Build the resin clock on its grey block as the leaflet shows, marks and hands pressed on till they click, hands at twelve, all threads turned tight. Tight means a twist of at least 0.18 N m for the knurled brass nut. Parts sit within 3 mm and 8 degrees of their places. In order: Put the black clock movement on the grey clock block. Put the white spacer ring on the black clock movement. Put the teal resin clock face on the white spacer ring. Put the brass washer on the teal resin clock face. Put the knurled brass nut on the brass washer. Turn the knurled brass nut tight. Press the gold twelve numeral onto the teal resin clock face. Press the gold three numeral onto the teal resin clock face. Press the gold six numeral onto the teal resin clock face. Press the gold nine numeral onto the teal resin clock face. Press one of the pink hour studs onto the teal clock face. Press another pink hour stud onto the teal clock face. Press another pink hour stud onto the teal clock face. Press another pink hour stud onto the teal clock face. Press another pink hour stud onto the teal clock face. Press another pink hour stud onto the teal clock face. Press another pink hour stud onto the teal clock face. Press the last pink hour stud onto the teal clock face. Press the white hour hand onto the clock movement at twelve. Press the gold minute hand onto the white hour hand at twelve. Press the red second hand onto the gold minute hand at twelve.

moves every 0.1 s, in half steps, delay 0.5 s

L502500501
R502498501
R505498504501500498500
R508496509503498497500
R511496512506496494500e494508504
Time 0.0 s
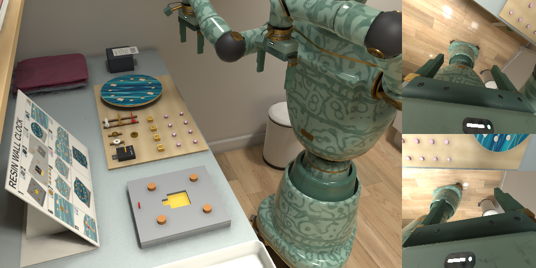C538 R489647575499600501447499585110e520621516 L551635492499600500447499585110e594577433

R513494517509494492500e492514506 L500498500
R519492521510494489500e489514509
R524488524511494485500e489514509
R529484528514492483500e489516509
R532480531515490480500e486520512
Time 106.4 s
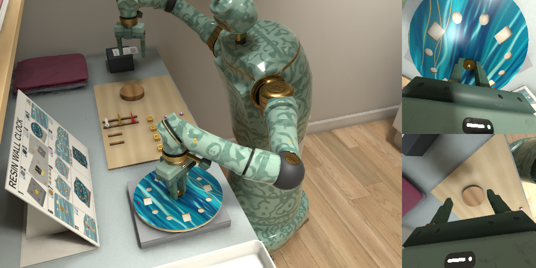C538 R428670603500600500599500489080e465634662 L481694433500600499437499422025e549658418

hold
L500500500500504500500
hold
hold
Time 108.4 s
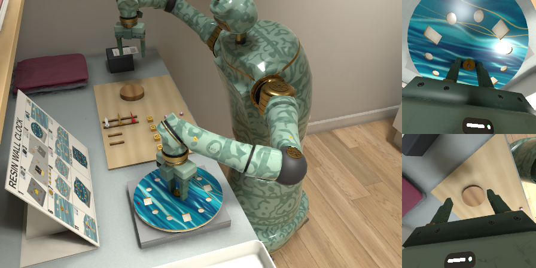C538 R428671603500600500599500489080e465634662 L481694433500600500571500430036e550655418

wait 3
L500500500500510500500
L500500500500516500500
L500500500500512500500
hold
hold
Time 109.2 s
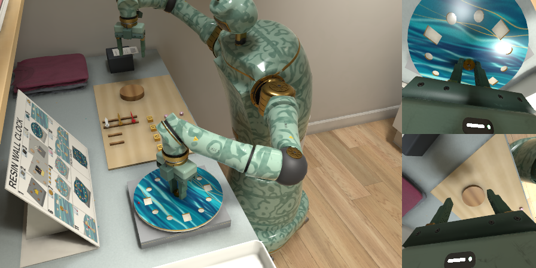C538 R428670603500600500599500489080e465634662 L481694433500600500572500430025e550655418

hold
hold
hold
hold
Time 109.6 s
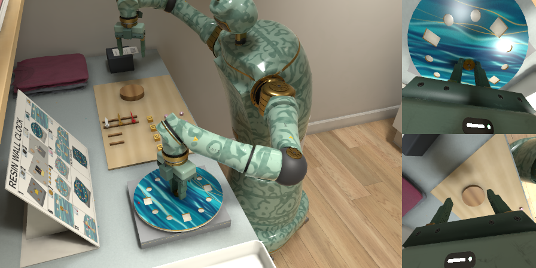C538 R428670603500600500599500489080e465634662 L481694433500600500566500425025e550655418

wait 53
L501500498500508500500
L501500498500516500500e497494501
hold
L501500498500504500500
hold
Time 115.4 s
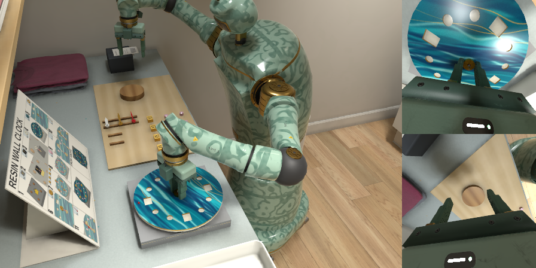C538 R428670603500600500599500489080e465634662 L481694433500600500566500425025e550655418

hold
L500500500500502500500
L500500500500508500500
L500500500500514500500
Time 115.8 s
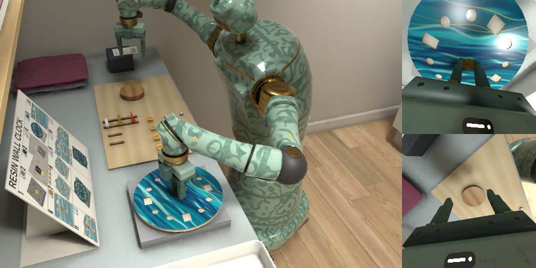C538 R428671603500600500599500489080e465634662 L481694433501600500561500421025e550654418

L501500498500512500500
hold
hold
hold
L500500500500508500500
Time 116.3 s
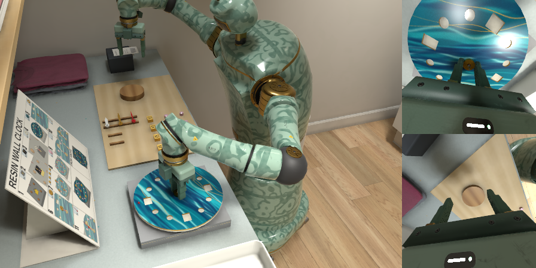C538 R428670603500600500599500489080e465634662 L481694433501600500557500418025e550654418

L500500500500514500500
hold
L501500498500506500500
hold
hold
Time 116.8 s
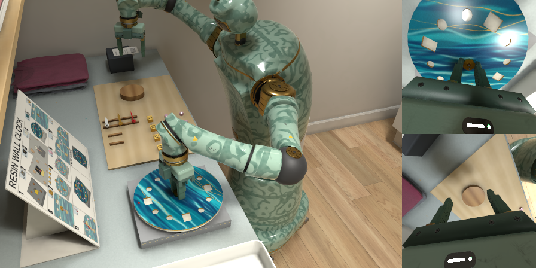C538 R428670603500600500599500489080e465634662 L481694433501600500554500416025e550654418

hold
L500500500500506500500
L500500500500514500500
hold
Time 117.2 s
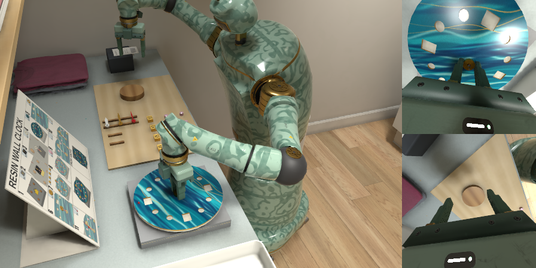C538 R428670603500600500599500489080e465634662 L481694433501600500549500413025e550655418

L500500500500504500500
hold
hold
hold
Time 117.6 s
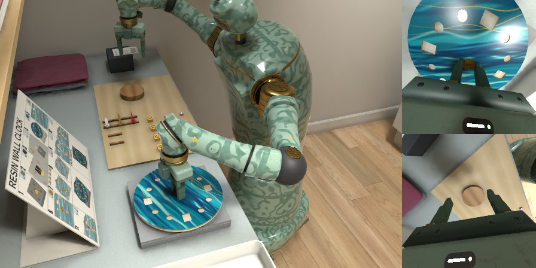C538 R428670603500600500599500489080e465634662 L481694433501600500546500411025e550655418

L500500500500508500500
L500500500500514500500
L500500500500512500500
hold
hold
